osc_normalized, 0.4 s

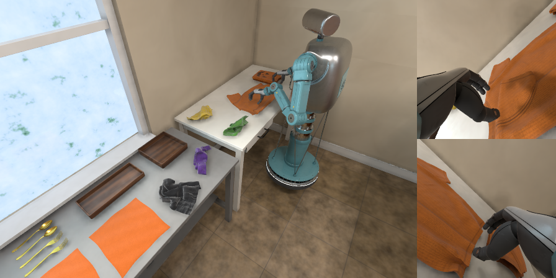R 359 -212 878, 27 0 -96, 96 0 27, 49, tips 15 15 124, 21 79 125, 4 79 126. L 367 177 879, 28 1 -96, -96 0 -28, 49, tips 15 -15 124, 21 -79 125, 4 -79 126. Base. Camera -271 1543 1759, 48 -59 -65, -79 -61 -4

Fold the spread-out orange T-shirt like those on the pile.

[0.214, -0.023, 0.044, 0.004, 0.128, 0.005, -0.04, 0.000, 0.000, 0.000, 0.000, 0.000, 0.000, 0.000, 0.000, 0.000, 0.290, -0.050, 0.045, -0.011, 0.125, -0.008, -0.05, 0.000, 0.000, 0.000, 0.000, 0.000, 0.000, 0.000, 0.000, 0.000, 0.000, 0.000, 0.000]
